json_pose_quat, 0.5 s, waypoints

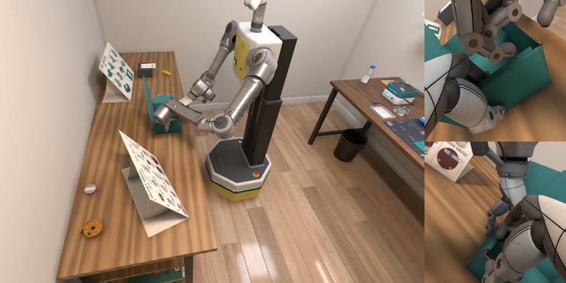R 507 124 94, 13 3 -99, 96 23 13, 22, tips 15 24 122, 17 78 123, 7 47 80, -11 43 71. L 597 131 28, 0 0 -100, 3 100 0, 3, tips 18 -45 131, 25 -65 134, 6 -65 132, -11 -65 130. Base. Camera 661 1278 1022, -22 -69 -69, -97 25 6
{"right": {"position": [0.507, 0.124, 0.094], "rotation": [0.043, 0.617, 0.784, 0.052], "gripper": 0.022, "thumb": [0.015, 0.024, 0.122], "index": [0.017, 0.078, 0.123], "middle": [0.007, 0.047, 0.080], "ring": [-0.011, 0.043, 0.071]}, "left": {"position": [0.597, 0.131, 0.028], "rotation": [0.001, -0.014, -1.000, 0.002], "gripper": 0.003, "thumb": [0.018, -0.045, 0.131], "index": [0.025, -0.065, 0.134], "middle": [0.006, -0.065, 0.132], "ring": [-0.011, -0.065, 0.130]}, "base": [0.000, 0.000, 0.000]}

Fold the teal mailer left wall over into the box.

{"right": {"position": [0.507, 0.118, 0.083], "gripper": 0.023, "thumb": [0.015, 0.023, 0.122], "index": [0.017, 0.078, 0.124]}, "left": {"position": [0.597, 0.132, 0.024], "rotation": [0.000, -0.012, -1.000, 0.000], "gripper": 0.000, "thumb": [0.013, -0.072, 0.117], "index": [0.022, -0.048, 0.127], "middle": [0.006, -0.056, 0.128], "ring": [-0.011, -0.059, 0.127]}}
